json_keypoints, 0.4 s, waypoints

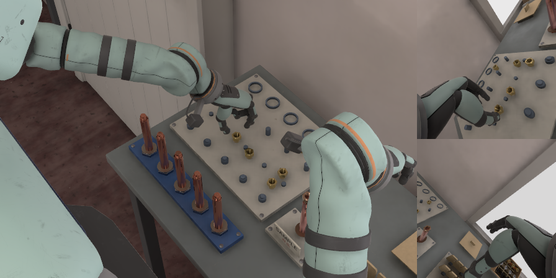R 448 -130 269, 0 0 -100, 100 0 0, 81, tips 13 -10 103, 18 89 104, 3 90 105. L 499 226 41, 0 0 -100, -94 35 0, 17, tips 13 -18 105, 13 -60 105, 5 -36 62. Base. Camera 2 -404 998, 35 52 -78, 80 -60 -4
{"right": {"points": [448.6, -129.7, 389.0, 398.0, -129.9, 269.2, 498.6, -130.0, 268.9], "thumb": [12.6, -10.3, 103.3], "index": [17.8, 89.0, 104.3], "middle": [3.4, 89.6, 105.3]}, "left": {"points": [498.7, 226.1, 161.2, 481.5, 232.6, 41.2, 516.1, 219.8, 41.2], "thumb": [12.6, -18.4, 104.8], "index": [12.9, -59.7, 105.1], "middle": [5.3, -36.3, 62.0]}, "base": [0.0, 0.0, 0.000]}

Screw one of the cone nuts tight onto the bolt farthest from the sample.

{"right": {"points": [449.0, -130.1, 388.8, 398.5, -130.3, 268.9, 499.1, -130.4, 268.7]}, "left": {"points": [500.0, 226.9, 135.3, 482.7, 233.8, 15.3, 517.1, 220.0, 15.3], "thumb": [12.5, -18.5, 104.8], "index": [12.8, -59.5, 105.0], "middle": [5.2, -36.5, 61.6]}}
